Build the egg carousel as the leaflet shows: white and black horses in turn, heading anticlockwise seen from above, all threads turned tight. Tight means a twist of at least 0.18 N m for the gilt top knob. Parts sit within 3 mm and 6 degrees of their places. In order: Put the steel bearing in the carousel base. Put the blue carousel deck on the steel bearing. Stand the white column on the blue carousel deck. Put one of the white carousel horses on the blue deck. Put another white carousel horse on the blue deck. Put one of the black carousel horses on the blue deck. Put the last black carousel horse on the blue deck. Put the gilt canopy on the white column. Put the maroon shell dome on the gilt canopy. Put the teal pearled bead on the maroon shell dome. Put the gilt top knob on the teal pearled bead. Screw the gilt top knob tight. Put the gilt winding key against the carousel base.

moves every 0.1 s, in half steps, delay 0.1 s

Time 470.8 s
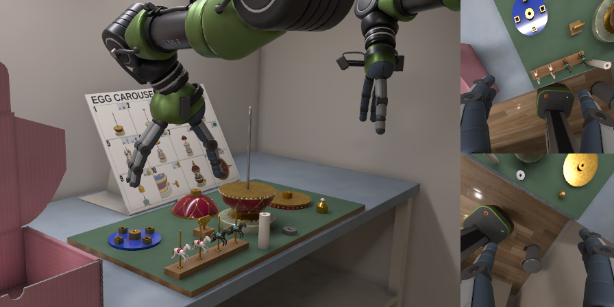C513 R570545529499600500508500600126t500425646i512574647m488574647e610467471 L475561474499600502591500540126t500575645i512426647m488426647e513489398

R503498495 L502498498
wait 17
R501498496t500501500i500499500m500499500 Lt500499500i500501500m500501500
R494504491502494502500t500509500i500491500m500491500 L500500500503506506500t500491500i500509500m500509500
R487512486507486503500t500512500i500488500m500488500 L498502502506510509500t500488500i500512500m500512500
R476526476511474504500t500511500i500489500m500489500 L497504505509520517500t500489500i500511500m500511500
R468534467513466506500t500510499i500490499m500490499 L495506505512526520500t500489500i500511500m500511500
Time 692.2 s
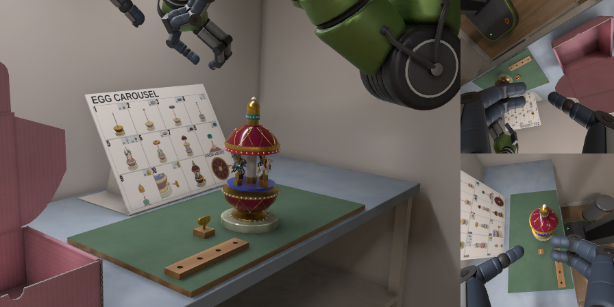C513 R485518516537581546577500437036t500473629i512526631m488525631e562481498 L473502427491594533404500473030t500524630i512477630m488477631e554511426

hold
hold
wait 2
R504502499 L504504499
R504510501e498512500 L504510499e498512500
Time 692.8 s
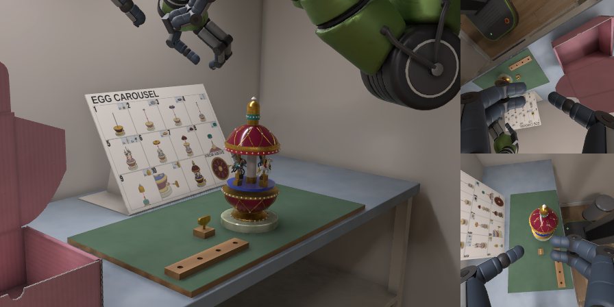C513 R485518516537581546577500437036t500473629i512526631m488525631e562481498 L473502428491594533404500473030t500524630i512477630m488477631e554512426

R504520501e498524500 L504522499e498524500
R504532501e498536500 L504532501e496536499
R504540499e498542500 L502540502e496544499
R504550499e498548500 L502550502e502550500
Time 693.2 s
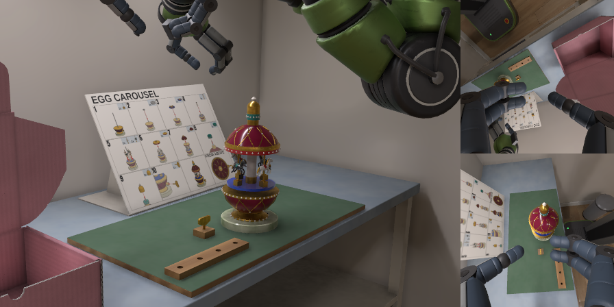C513 R485523516537581546578500437036t500473629i512526631m488525631e562486498 L473506428491594533404500473030t500524630i512477630m488477631e554517426

R504560499e498550500 L502560500e508552501
R504560499e498550500 L504560499e509552503
R504556501e498550500 L504554499e504552501
R502552502e498550500 L504550499e500552500
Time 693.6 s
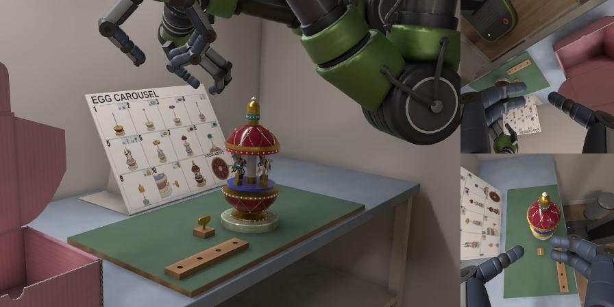C513 R485531516537581546577500437036t500473629i512526631m488525631e562493498 L473515428491594533404500473030t500524630i512477630m488477631e555523427

R502550502e498550500 L504550499e498552500
R502550500e498550500 L502552502e500552500
R502548500e498550500 L502548502e498552500
R504550499e498550500 L502550502e498552500
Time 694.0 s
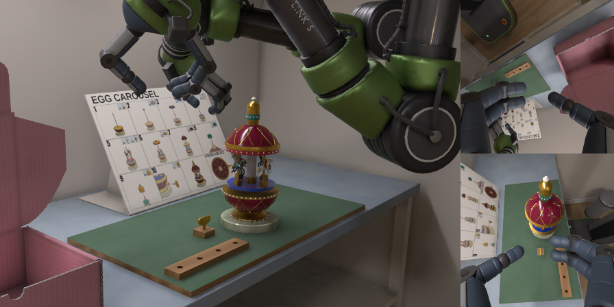C513 R485542516537581546577500437036t500473629i512526631m488525631e562504498 L473525428491594533404500473030t500524630i512477630m488477631e556535427

R504550499e498550500 L504548499e498552498
R504548501e498550500 L504548499e496552499
R504550501e498550500 L504550499e498552500
R502550502e498550500 L502550500e498552500
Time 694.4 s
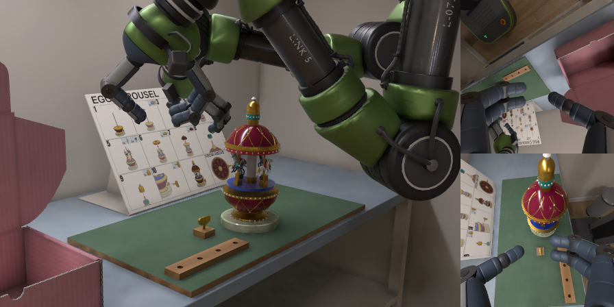C513 R485549516537581546577500437036t500473629i512526631m488525631e562510498 L473533428491594533404500473030t500524630i512477630m488477631e555541427

R502552500e498550500 L502552502e500552500
R502550500e498550500 L502550502e498552500
R504552499e498550500 L504552501e500552500
R504548499e498550500 L504548499e498552500
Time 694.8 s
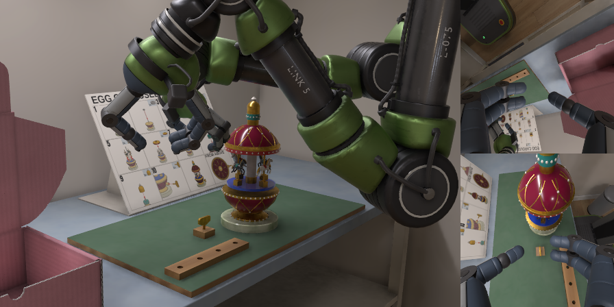C513 R485559516537581546577500437036t500473629i512526631m488525631e562519498 L473542428491594533404500473030t500524630i512477630m488477631e555550427

R504550499e498550500 L504550499e498552500
R502550502e498550500 L502548500e498552500
R502550502e498550500 L502550500e498552500
R502548502e498550500 L502548500e498552498
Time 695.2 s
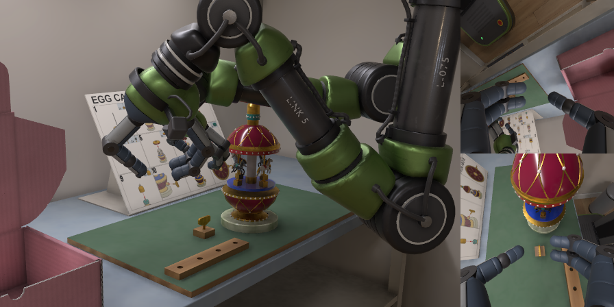C513 R485569516537581546578500437036t500473629i512526631m488525631e562530498 L473552428491594533404500473030t500524630i512477630m488477631e555561427

R502548500e498550500 L504550501e498552500
R504552499e498552500 L504550501e500552500
R504550499e498550500 L504548501e498552500
R504550499e498550500 L502548500e498552500
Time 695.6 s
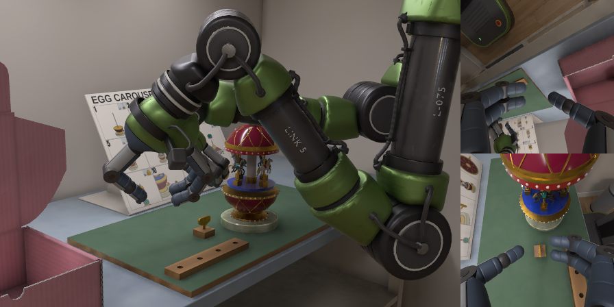C513 R485577516537581546577500437036t500473629i512526631m488525631e562539498 L473561428491594533404500473030t500524630i512477630m488477631e555570427

R502546500e498550500 L502548500e496552499
R502542502e498550500 L502544500e491552497
R502534502e498546500 L502534500e488548498
R502524502e498534500 L502524500e489536498
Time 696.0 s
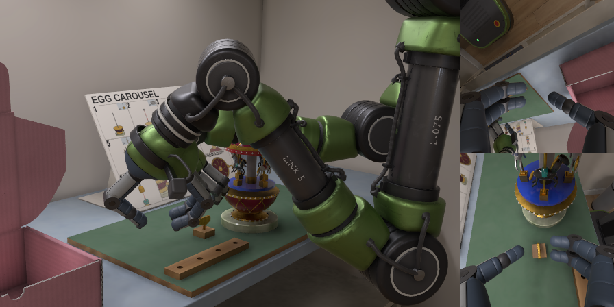C513 R485585516537581546578500437036t500473629i512526631m488525631e562546498 L473568428491594533404500473030t500524630i512477630m488477631e555577427

R502514500 Le494520499
hold
hold
hold
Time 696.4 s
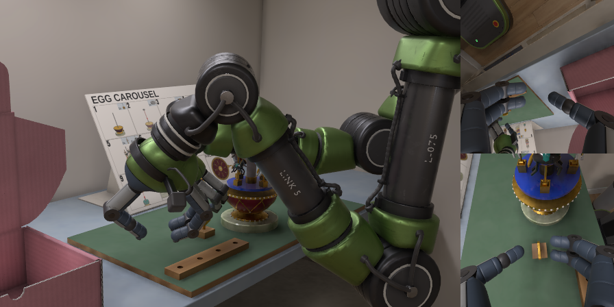C513 R485588516537581546577500437036t500473629i512526631m488525631e562551498 L473571428491594533404500473030t500524630i512477630m488477631e553581426

R504514501t500505500i500495500m500495500
R504530501498498500500
R506542501t500505500i500495500m500495500
R504544499t500505500i500495500m500495500
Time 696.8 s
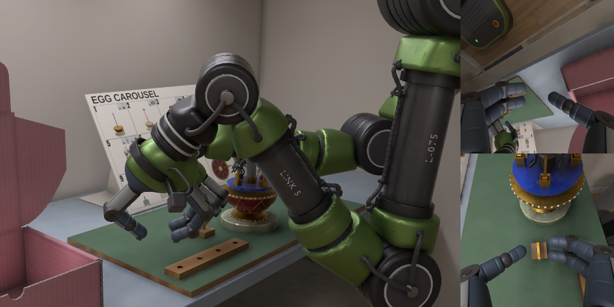C513 R485591516537581546578500437028t500477629i512522631m488522631e562551498 L473571428491594533404500473030t500524630i512477630m488477631e553581426

R504540499t500505500i500495500m500495500
R504534499t500505500i500495500m500495500
Rt500505500i500495500m500495500
R504510499t500505500i500495500m500495500
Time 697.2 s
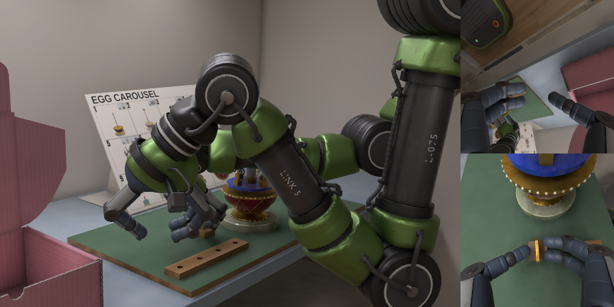C513 R485598516537581545578499437015t500483629i512516631m488515631e563552498 L473571428491594533404500473030t500524630i512477630m488477631e553581426

Rt500505500i500495500m500495500
Rt500505500i500495500m500495500
R502498502t500505500i500495500m500495500
Rt500505500i500495500m500495500
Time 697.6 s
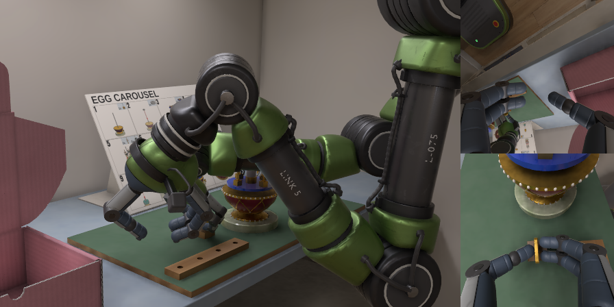C513 R485599516537581545578499437004t500489630i512510631m488510631e563552498 L473571428491594533404500473030t500524630i512477630m488477631e554581426

Rt500501500i500495500m500495500
Rt500502498i500498499m500498499
Rt500507494i500496496m500495496
R502496500t500512491i500493494m500493494
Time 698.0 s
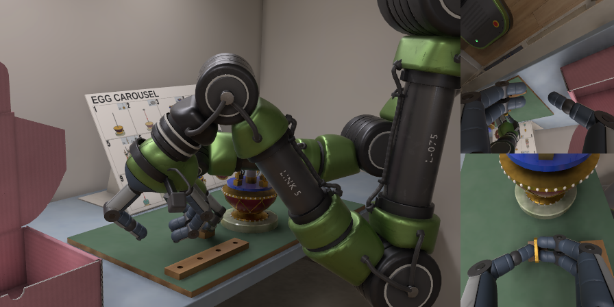C513 R485599516537581545578499437001t500490629i512508631m488508631e563552498 L473571428491594533404500473030t500524630i512477630m488477631e554581426

R502478500t500512492m500492495
R501456504498500502500
R491430518493500507500t500510494
R480410538486502515500i500492496
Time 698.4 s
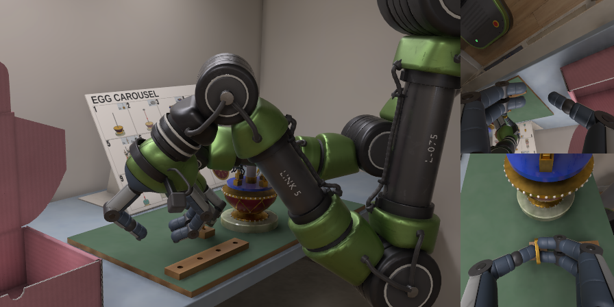C513 R485593516536582544578500438000t500492628i512508629m488508630e563552499 L473571427491594533404500473030t500524630i512477630m488477631e554581426

R469396556477502520500
R463390567472502525500
R460390574470502525500
R462390577468502528500
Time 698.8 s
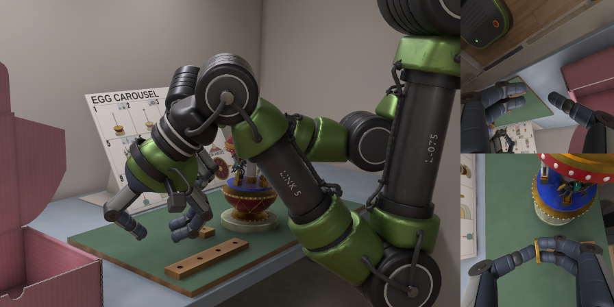C513 R478575526525592531577500437000t500492628i512508630m488508630e560550506 L473571428491594533404500473030t500524630i512477630m488477631e554581426

R476392585467502530500
R493400592465502532500
R521412600463502535500
R548428605461502535500 L504498501
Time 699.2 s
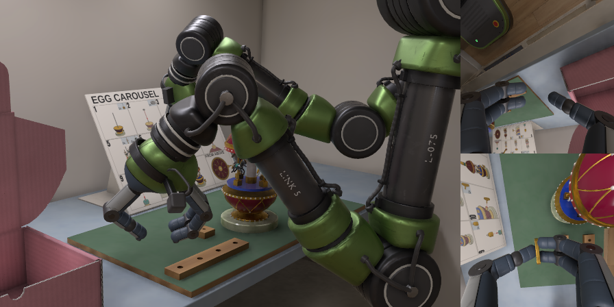C513 R475558541507599511576501435000t500492628i512508630m488508630e558548518 L473571428491594533404500473030t500524630i512477630m488477631e554581426

R577448605463502533500
R592466602465502530500
R603480594466502528500
R608490589466502528500
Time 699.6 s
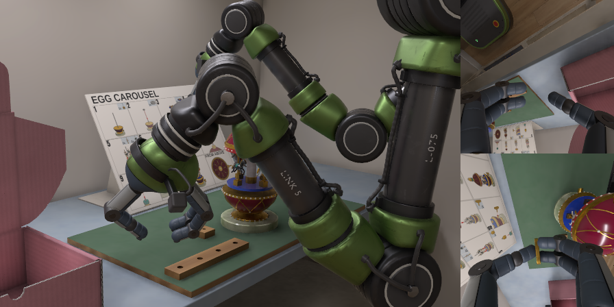C513 R488551558488599489575502434000t500492628i512508630m488508630e568555533 L473571428491594533404500473030t500524630i512477630m488477631e554581426

R612506576467502530500
R616522562465502532500
R612544538463502533500
R604562513463502531500
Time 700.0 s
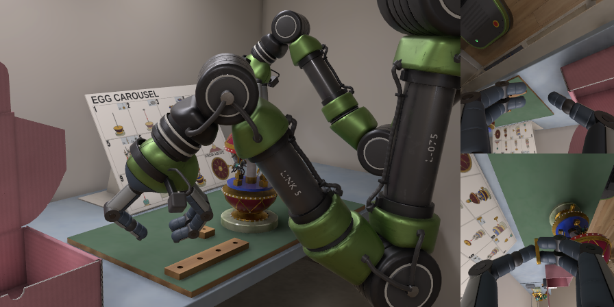C513 R507554569470591470574502433000t500492628i512508630m488508630e587566542 L473571428491594533404500473030t500524630i512477630m488477631e554581426

R589576487465502530500
R574584469468502528500
R564588459470502525500t500509495m500491495
R559588453473502523500
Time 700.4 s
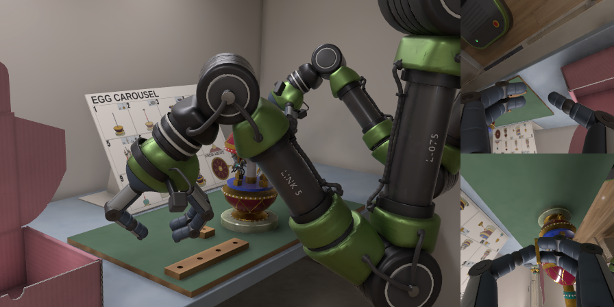C513 R520568566456577454573501432000t500492628i512508630m488508630e609577533 L473571428491594533404500473030t500524630i512477630m488477631e554581426

R557588452473502523500
R553586454475500520500
R544572462479500518500
R533554470484500515500
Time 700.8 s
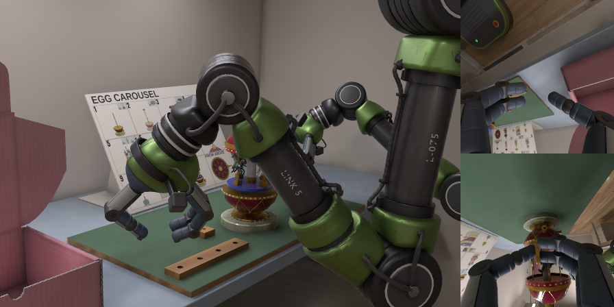C513 R528581558448564444573500431000t500491628i512508630m488508630e622581522 L473571428491594533404500473030t500524630i512477630m488477631e554581426

R519532483
hold
R504504497498500500500
hold
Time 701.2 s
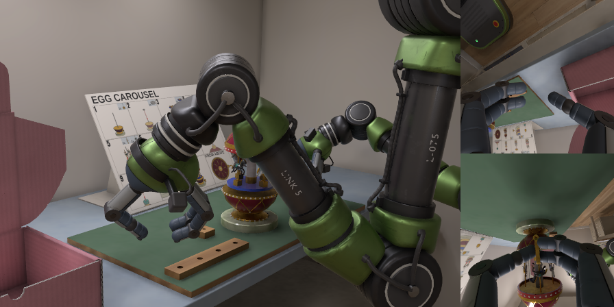C513 R531586555444559441573500431000t500491628i512508630m488508630e629582515 L473571428491594533404500473030t500524630i512477630m488477631e554581426

hold
hold
R497508494
R492518491
R487526486
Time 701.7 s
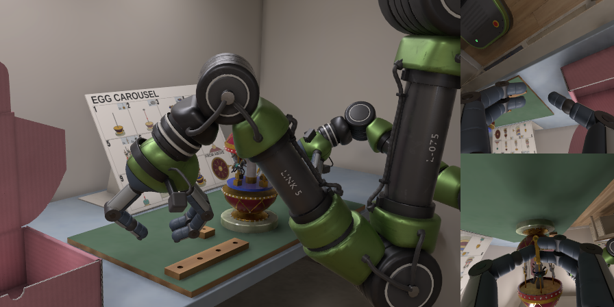C513 R530587555444558441573499431000t500491628i512508630m488508630e629582515 L473571428491594533404500473030t500524630i512477630m488477631e554581426

R485528486500498498500
R485526486
R488522488
R488514488
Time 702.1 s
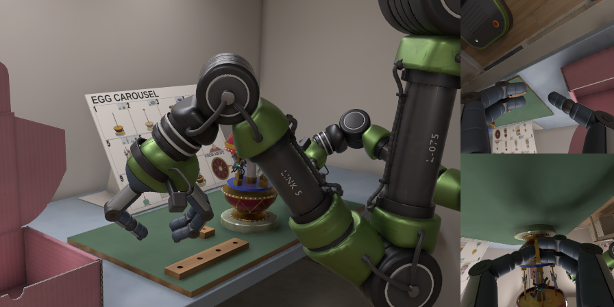C513 R527592553446559440573498432000t500491628i512508630m488508630e629582515 L473571428491594533404500473030t500524630i512477630m488477631e554581426

R488508488
R487502486
R487500486
R485498484
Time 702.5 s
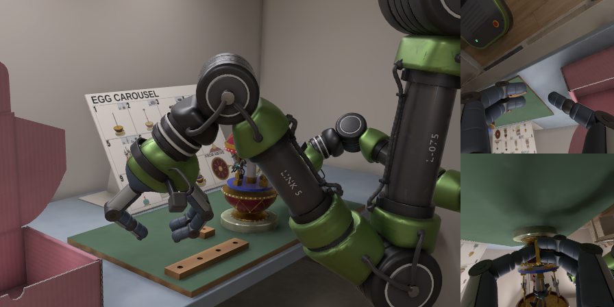C513 R525593550446559440573498432000t500491628i512508630m488508630e629582514 L473571428491594533404500473030t500524630i512477630m488477631e554581426

R485498482
R487498484497500505500
R492500489495500507500
R497502494491500510500
